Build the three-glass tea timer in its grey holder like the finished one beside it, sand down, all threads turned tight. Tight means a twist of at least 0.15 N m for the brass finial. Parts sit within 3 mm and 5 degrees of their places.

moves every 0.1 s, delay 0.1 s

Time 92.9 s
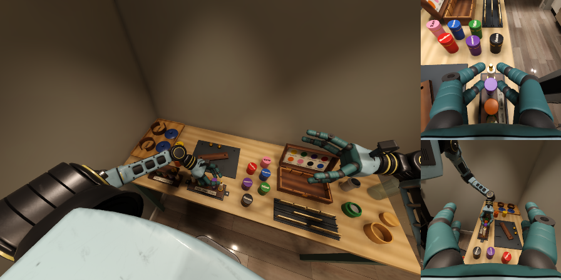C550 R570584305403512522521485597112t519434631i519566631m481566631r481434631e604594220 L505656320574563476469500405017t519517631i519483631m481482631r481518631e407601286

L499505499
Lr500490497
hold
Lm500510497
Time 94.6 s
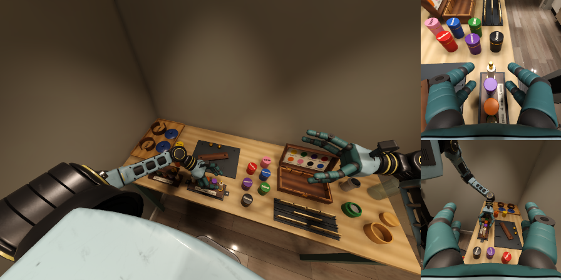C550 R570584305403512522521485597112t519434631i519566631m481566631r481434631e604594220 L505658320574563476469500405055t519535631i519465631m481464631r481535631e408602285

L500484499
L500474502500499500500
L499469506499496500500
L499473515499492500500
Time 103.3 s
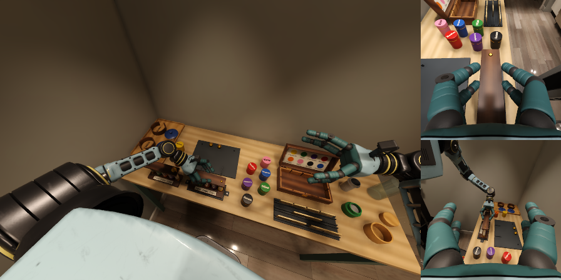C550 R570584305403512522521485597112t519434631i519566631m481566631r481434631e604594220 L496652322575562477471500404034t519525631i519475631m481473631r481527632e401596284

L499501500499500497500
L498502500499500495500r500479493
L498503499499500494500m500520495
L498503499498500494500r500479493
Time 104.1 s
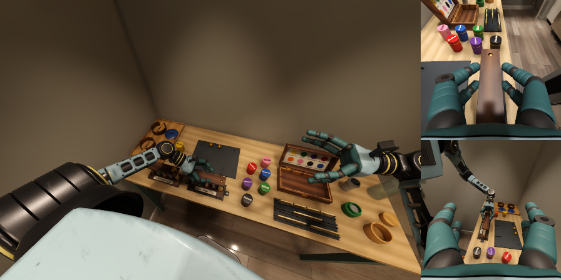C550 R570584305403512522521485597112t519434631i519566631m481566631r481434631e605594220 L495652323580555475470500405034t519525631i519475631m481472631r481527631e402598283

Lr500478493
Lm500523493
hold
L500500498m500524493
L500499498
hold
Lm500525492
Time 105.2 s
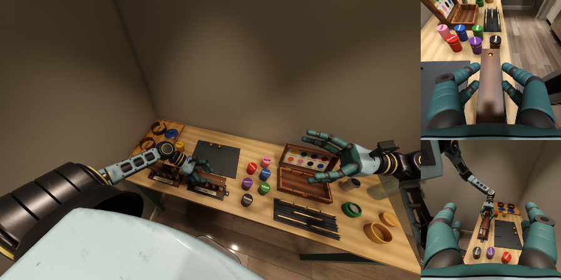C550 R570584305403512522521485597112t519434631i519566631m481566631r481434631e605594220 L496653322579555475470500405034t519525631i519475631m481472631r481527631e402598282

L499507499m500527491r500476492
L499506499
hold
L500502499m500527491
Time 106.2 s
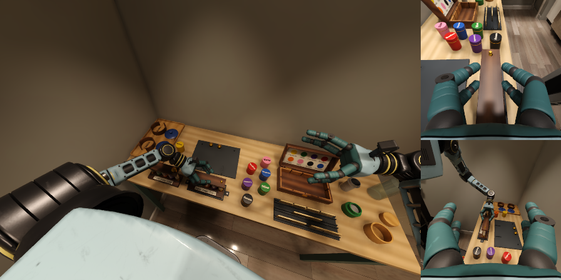C550 R570584305403512522521485597112t519434631i519566631m481566631r481434631e605594220 L496655322579555475470500405034t519525631i519475631m481473631r481527631e404599282

Lt500509500m500515494r500488495
Lm500513495r500488496
Lm500512496r500489497
Lm500510497r500491497
Lm500509498r500492498
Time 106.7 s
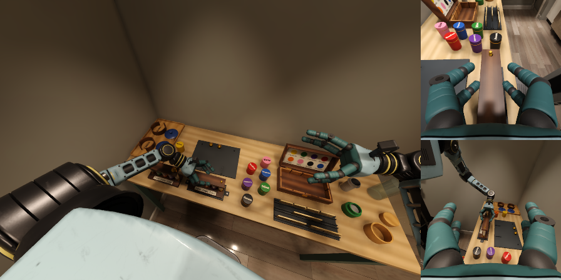C550 R570584305403512522521485597112t519434631i519566631m481566631r481434631e605594220 L496655322579555475470500405054t519535631i519465631m481473630r481529630e404599282

Lm500507498r500493498
Lm500506499r500494499
Lm500504499r500496499
Lm500503500r500497500
Lm500501500r500498500
Lm500500501r500499500
Lm500499500r500500501
Lm500498500r500502500
Lm500497500r500503501
L499493499m500496500r500504500
L499482499m500495501r500504501
L499468499r500504500
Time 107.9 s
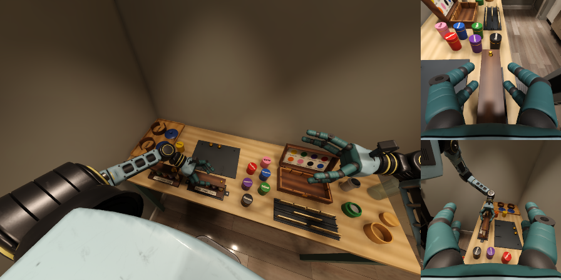C550 R570584305403512522521485597112t519434631i519566631m481566631r481434631e605594220 L495654322579555475470500405054t519535631i519465631m481468631r481532631e403599282

L500457498
L500453499
L500456498m500499500
L500465498e489484507
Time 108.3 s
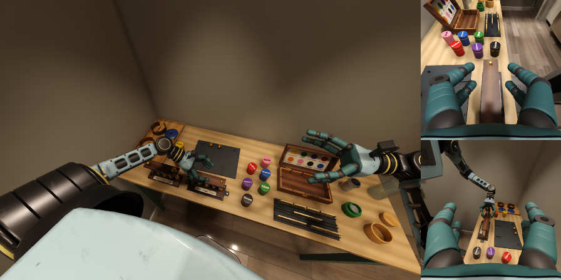C550 R570584305403512522521485597112t519434631i519566631m481566631r481434631e605594220 L495642322579556475470500404054t519535631i519465631m481465631r481535631e399595283

hold
L500489499
hold
hold
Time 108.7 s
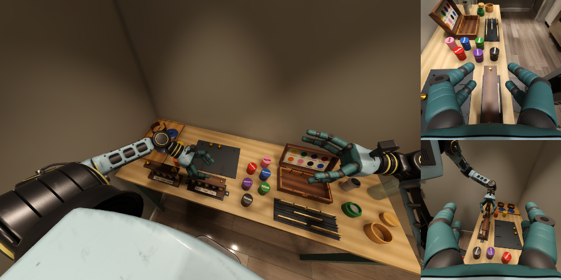C550 R570584305403512522521485597112t519434631i519566631m481566631r481434631e605594220 L495635322579556475470500405054t519535631i519465631m481465631r481536631e396590285

hold
hold
B503497500
B513490500
B527481500
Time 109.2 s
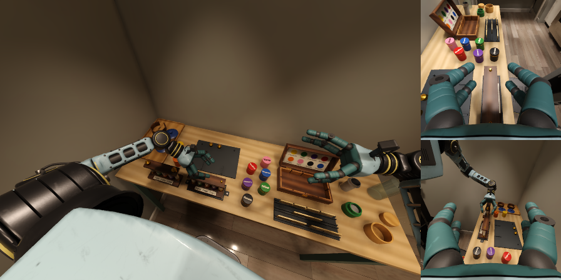C550 R570583305403512522521485597112t519434631i519566631m481566631r481434631e605594220 L496635322580555475470500405054t519535631i519465631m481465631r481536631e397590285

B537473500
B541470500
L506501502 B538472500
B530478500
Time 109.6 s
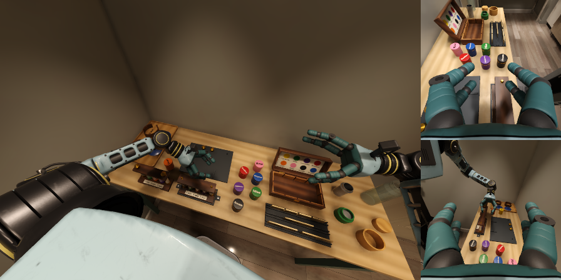C550 R570584305403512523521485597112t519434631i519566631m481566631r481434631e605594220 L496635322580555475470500405054t519535631i519465631m481465631r481536631e397590285

B516488500
hold
hold
hold
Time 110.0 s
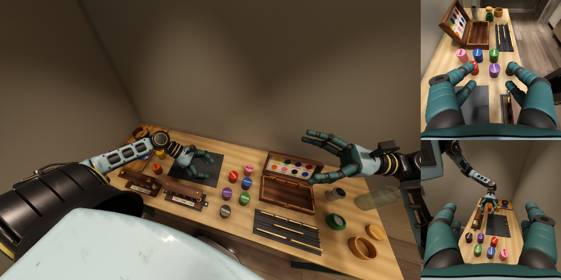C551 R568584304403512522520486597112t519434631i519566631m481566631r481434631e602594218 L494635321579556475470500405054t519535631i519465631m481465631r481536631e393589283

hold
hold
hold
hold
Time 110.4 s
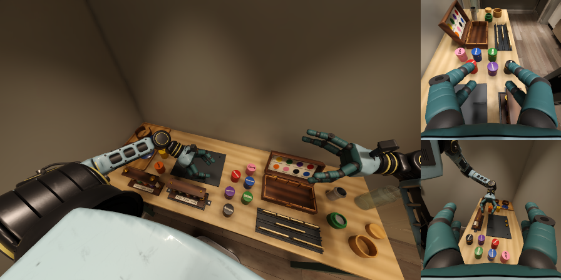C550 R570584305403512522521485597112t519434631i519566631m481566631r481434631e605594221 L496635323580555475470500405054t519535631i519465631m481465631r481536631e397590285

hold
hold
hold
hold
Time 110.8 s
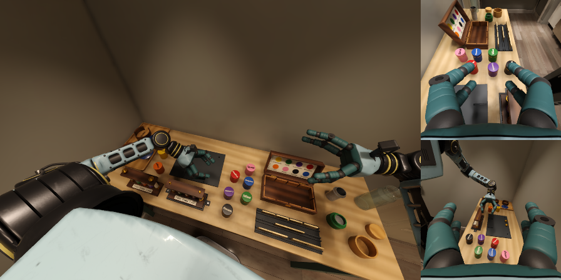C550 R570583305403512522521485597112t519434631i519566631m481566631r481434631e605594220 L495635322579555475470500405054t519535631i519465631m481465631r481536631e396590285

hold
hold
L497494502501497503500t500498500i500502500m500502500r500498500
L494491507502492506500t500490500i500505500m500510500r500490500
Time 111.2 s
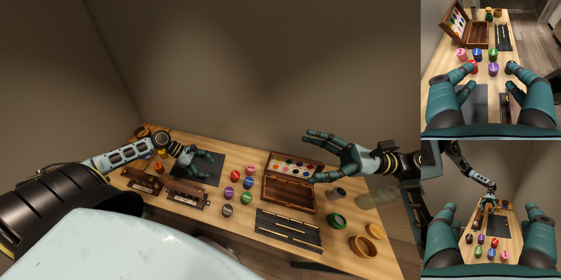C550 R570584305403512522521485597112t519434631i519566631m481566631r481434631e604594220 L495635322579555475470500405054t519535631i519465631m481465631r481536631e396590285

L489495517503483513500t500490500
L485504525503475520500t500495500i500505501m500505500r500495500
L481517536502468525500t500497500i500505501m500504500r500496500
L478528544501465527500i500505500
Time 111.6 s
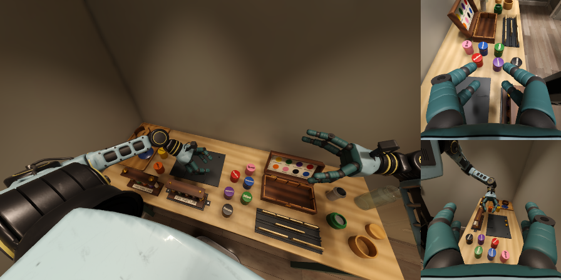C550 R570584305403512522521485597112t519434631i519566631m481566631r481434631e605594220 L493634327575565487483499401041t519527631i519469631m481473631r481528631e393585286

L477535550499464528500t500498499i500503499m500504499r500497499
L476539553496463528500t500492498i500510497m500512497r500489497
L476541554493463528500t500499500i500502500m500501500r500499500
L477542555491462528500t500501501
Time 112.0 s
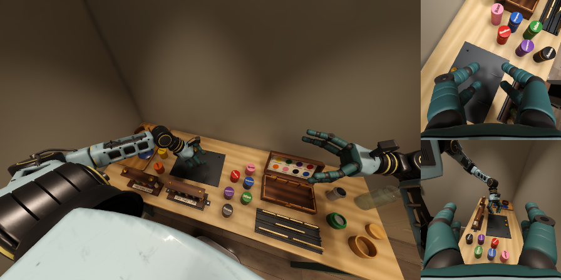C550 R570584305403512522521485597112t519434631i519566631m481566631r481434631e605594220 L486645342554584510520498402033t519524630i519475630m481477631r481524630e395584292

L479542555488463527500m500495501
L481542554486464525500
L483538550485467522500
L486534545485470519500
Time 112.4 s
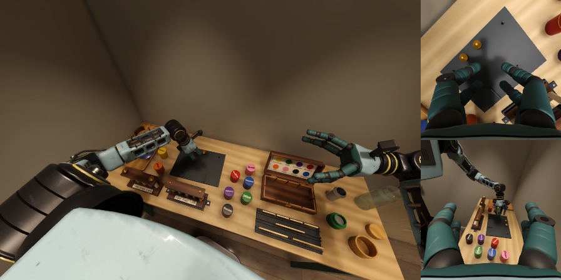C550 R570584305403512522521485597112t519434631i519566631m481566631r481434631e605594220 L478658359524596514557498418033t519525631i519476631m481476631r481524631e410595299

L489528536487476515500
L492522528489481512500
L495513516493488508500
hold
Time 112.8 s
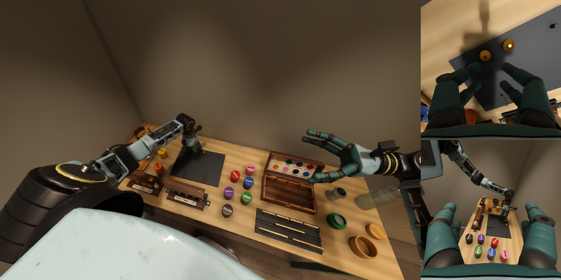C551 R569584305403512522521485597112t519434631i519566631m481566631r481434631e604594219 L473668372504600503578499437033t519525631i519476631m481475631r481525631e428598308

L499502501
hold
hold
hold
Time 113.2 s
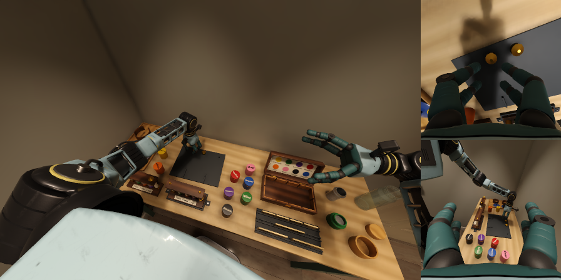C550 R569584305403512522521485597112t519434631i519566631m481566631r481434631e604594220 L472670374500600500581500442033t519525631i519476631m481475631r481525631e433598310

L500507499
L501514499
L501521499
L500522499
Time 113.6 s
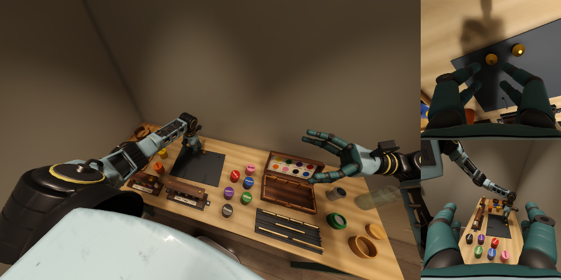C550 R570584305403512522521485597112t519434631i519566631m481566631r481434631e604594220 L472672374500600500581500442033t519525631i519476631m481475631r481525631e434598310

L500521499
L499517499
L499511498
hold
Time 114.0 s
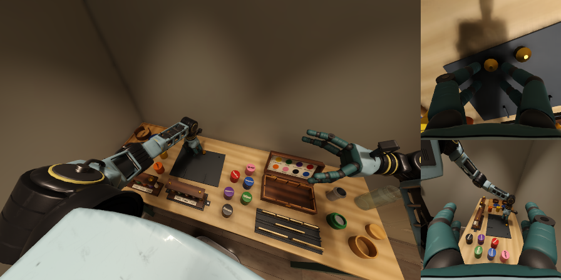C550 R570584305403512522521485597112t519434631i519566631m481566631r481434631e604594220 L473678374500600500581500442033t519525631i519476631m481475631r481525631e437599311

L500502498
hold
hold
hold
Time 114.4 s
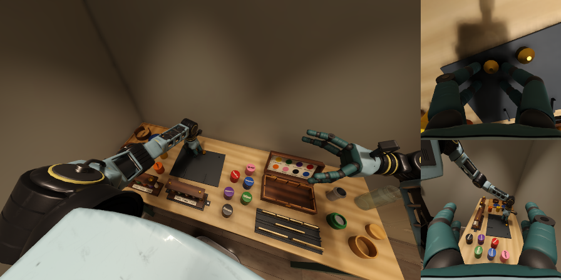C550 R570584305403512522521485597112t519434631i519566631m481566631r481434631e604594220 L473680374500600500581500442033t519525631i519476631m481475631r481525631e438599310

Lt500494500i500505500m500505500r500495500
hold
Lt500494500i500505500m500505500
Lt500496500i500505500m500505500r500495500
Lt500495498i500507498m500507498r500493498
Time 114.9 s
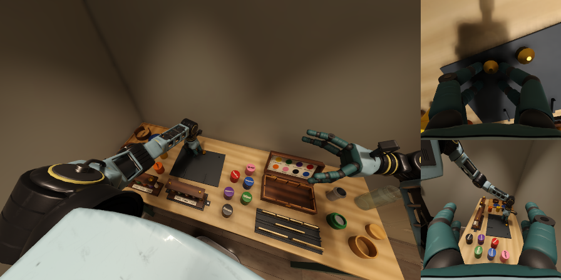C550 R570584305403512522521485597112t519434631i519566631m481566631r481434631e604594220 L473680374500600500581500442024t519520631i519480631m481479631r481521631e438599310

Lt500486494i500520492m500520492r500480492
L500497499t500479490i500531484m500529485r500471485
L500488499t500483492i500527487m500521489r500479489
L499476497500498500500t500485494i500525489m500510495r500490495
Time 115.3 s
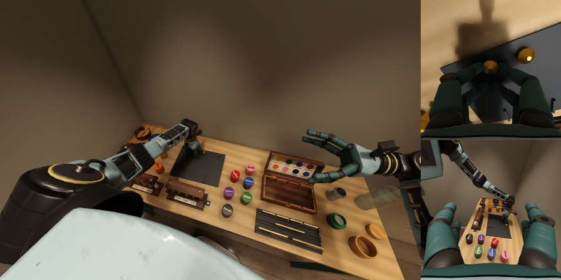C550 R570584305403512522521485597112t519434631i519566631m481566631r481434631e604594220 L473680374500600500581500442018t519516630i519482631m481494626r481506626e438599310

L497464490500494500500t500487496i500522491m500507497r500493497
L495455481500489500500t500488497i500520492m500506498r500494498
L491453467500485500500t500489497i500519493m500505499r500495499
L488456455499482500500t500490497i500517494m500503499r500497499
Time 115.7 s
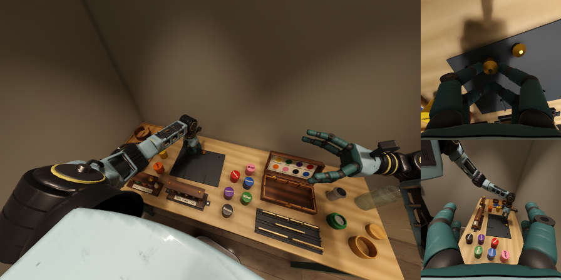C551 R569584305403512522521485597112t519434631i519566631m481566631r481434631e604594219 L472671372500600500584500446018t519516630i519482631m481494626r481506626e432599309

L485462444499481500500t500492497i500513495m500499500r500501500
L483468439499481500500t500495498i500510497m500497501r500503501e451494470
L482471436499481500500t500496499i500507498m500495502r500505502
L482473435499481500500t500497499i500506498m500494502r500506502
